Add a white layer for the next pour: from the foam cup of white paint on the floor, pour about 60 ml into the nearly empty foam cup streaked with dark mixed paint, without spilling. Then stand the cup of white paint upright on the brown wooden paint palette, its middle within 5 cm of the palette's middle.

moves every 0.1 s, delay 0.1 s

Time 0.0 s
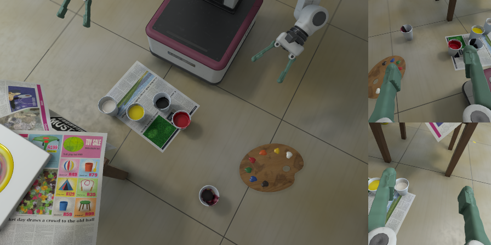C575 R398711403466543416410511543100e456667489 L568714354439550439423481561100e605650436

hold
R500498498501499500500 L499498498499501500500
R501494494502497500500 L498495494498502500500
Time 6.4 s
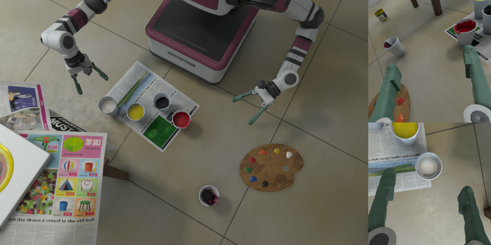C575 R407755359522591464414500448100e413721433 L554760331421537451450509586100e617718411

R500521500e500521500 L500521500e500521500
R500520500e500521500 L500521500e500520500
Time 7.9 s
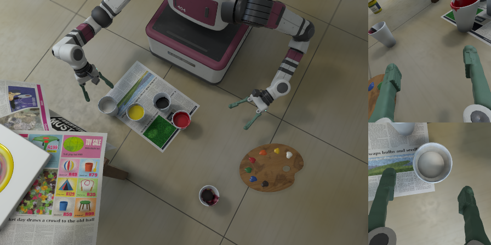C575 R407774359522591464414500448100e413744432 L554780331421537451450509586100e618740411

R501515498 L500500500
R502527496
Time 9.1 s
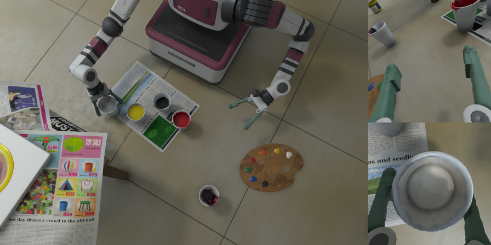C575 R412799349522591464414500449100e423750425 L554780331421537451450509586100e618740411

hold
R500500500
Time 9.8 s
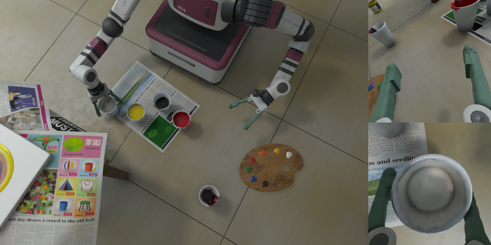C575 R412799349522591464414500449099e423750424 L554780331421537451450509586100e618740411

R500500500
R500500500500500500487
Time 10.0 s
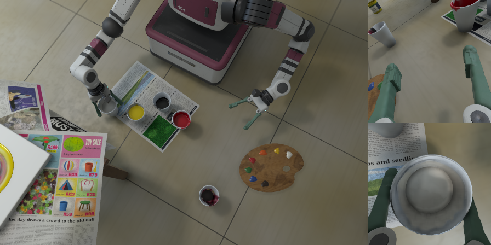C575 R412799349522591464414500449094e423750424 L554780331421537451450509586100e618740411

hold
R500500500
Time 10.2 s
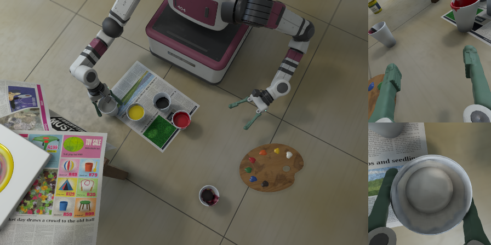C575 R412799349522591464414500449090e423750424 L554780331421537451450509586100e618740411

hold
hold
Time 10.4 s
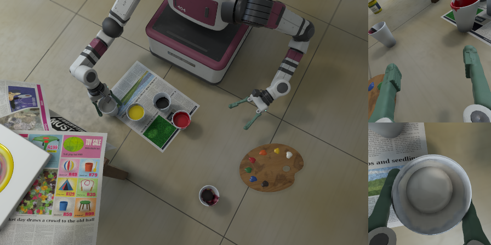C575 R412799349522591464414500449087e423750424 L554780331421537451450509586100e618740411

hold
R500499500
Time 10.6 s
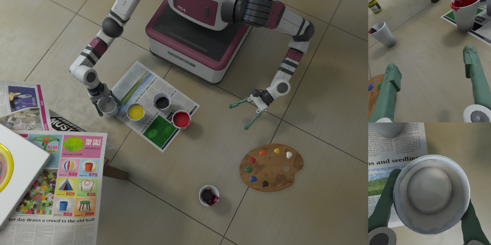C575 R412799349522591464414500449082e423750424 L554780331421537451450509586100e618740411

R500495500
R500490500
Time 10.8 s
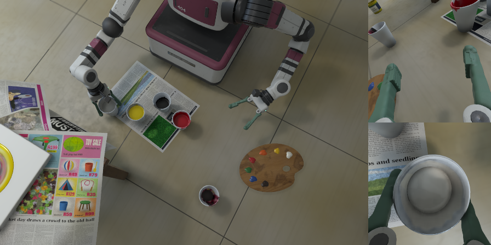C575 R412799349522591464414500449082e423750424 L554780331421537451450509586100e618740411

R501479499
R503469498
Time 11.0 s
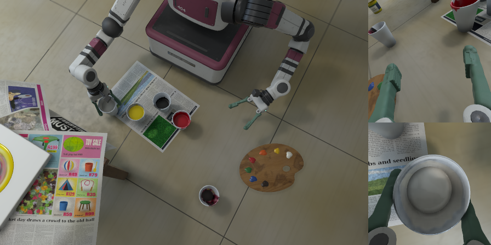C575 R412797349522591464414500449082e423750424 L554780331421537451450509586100e618740411

R507461495500499500500
R512456491
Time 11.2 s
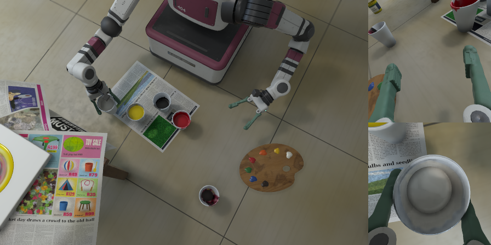C575 R413790348522591464414500449082e421748424 L554780331421537451450509586100e618740411

R518456487500499500500
R524459484500498500500
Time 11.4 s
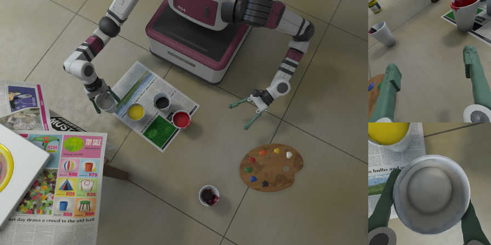C575 R415781347522591464414500448082e420746422 L554780331421537451450509586100e618740411

R530465481500497500500
R534472477500497500500
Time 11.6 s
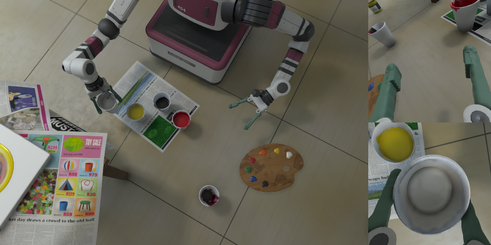C575 R421772343522591464415500447082e421744417 L554780331421537451450509586100e618740411

R537481475500497499500
R540488474500497499500
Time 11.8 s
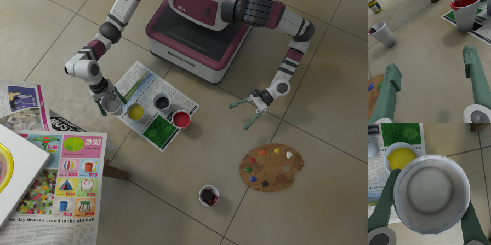C575 R428765338522591465416499445082e424742411 L554780331421537451450509586100e618740411

R541497473500496500500
R541505472499496500500
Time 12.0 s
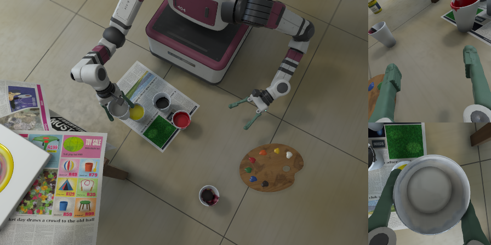C575 R434763334524591465417500444082e430740404 L554780331421537451450509586100e618740411

R539515474499497500500
R536522476500497500500
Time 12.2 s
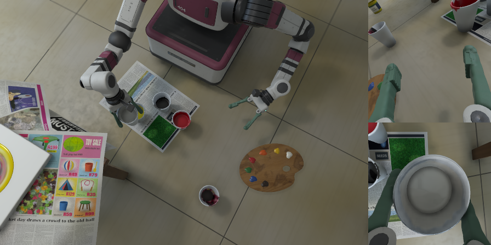C575 R446764326525591466419500441082e436739399 L554780331421537451450509586100e618740411

R532530479
R527535482499498500500
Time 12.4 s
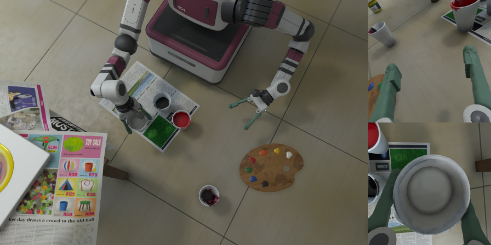C575 R454769320526591467421500439082e442738395 L554780331421537451450509586100e618740411

R520538486
R513536490
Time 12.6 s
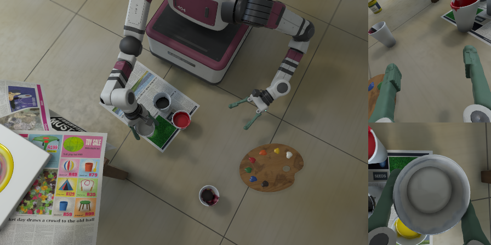C575 R461777316526591468422500438082e447738393 L554780331421537451450509586100e618740411

R507529494
R503521497
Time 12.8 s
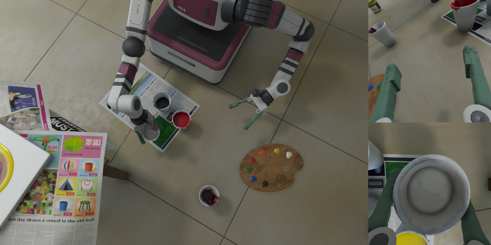C575 R464785314526591468422500437082e449737392 L554780331421537451450509586100e618740411

R501513499
R500507500
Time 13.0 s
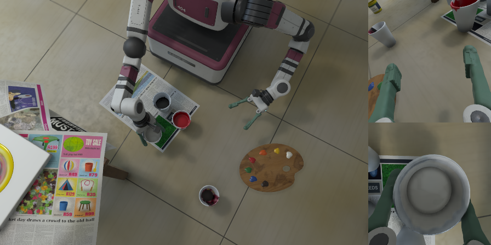C575 R465790313526591468422500437082e450736391 L554780331421537451450509586100e618740411

R500503500
hold
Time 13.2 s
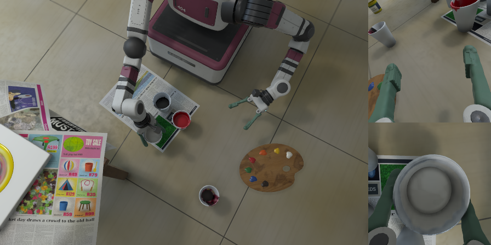C575 R465792313526591467422500437082e450736391 L554780331421537451450509586100e618740411

hold
hold
R499505500
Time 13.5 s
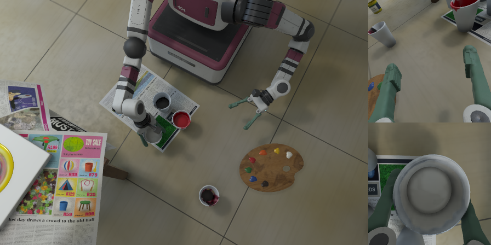C575 R465792313526591467422500438082e450737391 L554780331421537451450509586100e618740411

R499511500
R499514500
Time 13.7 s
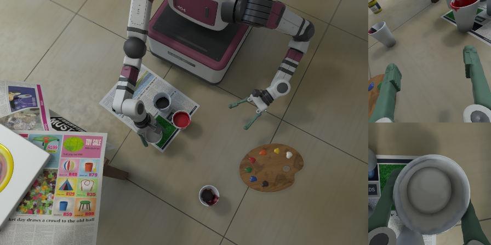C575 R465793313526591467422500438082e450736391 L554780331421537451450509586100e618740411

R500513500
R500509500
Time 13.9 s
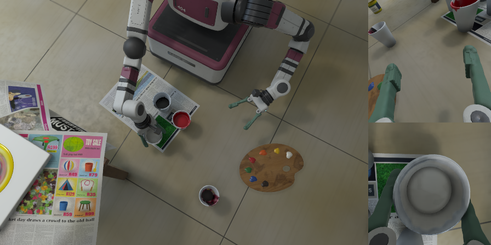C575 R465796313526591467422500438082e450735390 L554780331421537451450509586100e618740411

R500504499
R500501499
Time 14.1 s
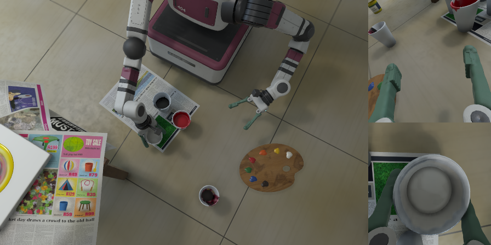C575 R465799313526591467422500438082e450734390 L554780331421537451450509586100e618740411

hold
hold
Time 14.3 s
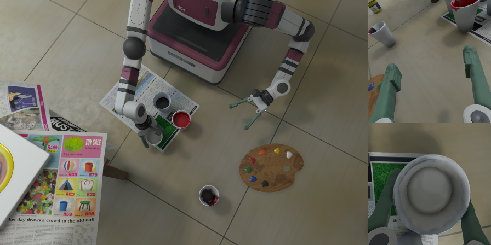C575 R465799313526591467422500438082e450734389 L554780331421537451450509586100e618740411

R500501500500500500518
hold
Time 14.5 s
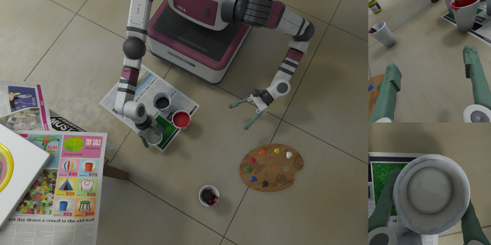C575 R465799313526591467422500438082e450734389 L554780331421537451450509586100e618740411

hold
hold
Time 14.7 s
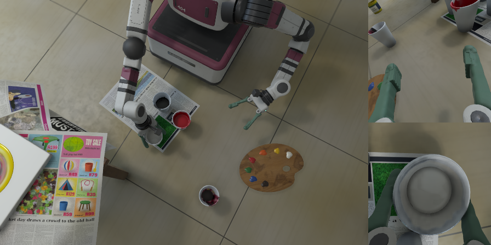C575 R465799313526591467422500438083e450734389 L554780331421537451450509586100e618740411

hold
hold
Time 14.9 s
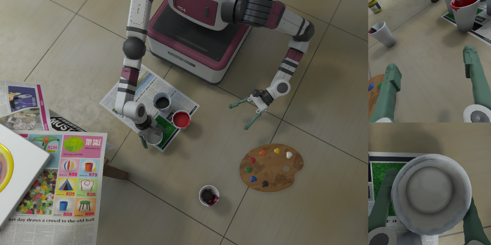C575 R465799313526591467422500438097e450734389 L554780331421537451450509586100e618740411

hold
hold
R498500502
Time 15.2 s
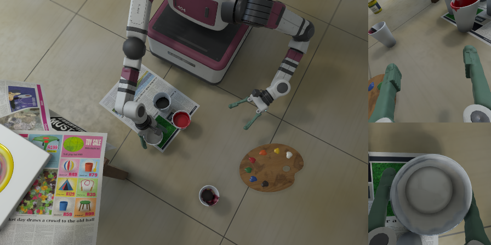C575 R465799313526591467422500438100e450734389 L554780331421537451450509586100e618740411

R496499505
R491496510
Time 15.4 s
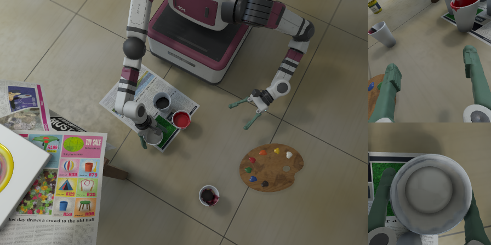C575 R465799313526591467422500438100e450734390 L554780331421537451450509586100e618740411

R486491516
R484481519
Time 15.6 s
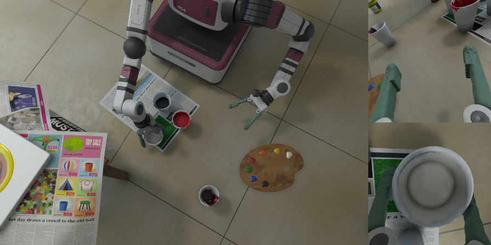C575 R463798315526591467422500438100e450739393 L554780331421537451450509586100e618740411

R486468518
R489459514
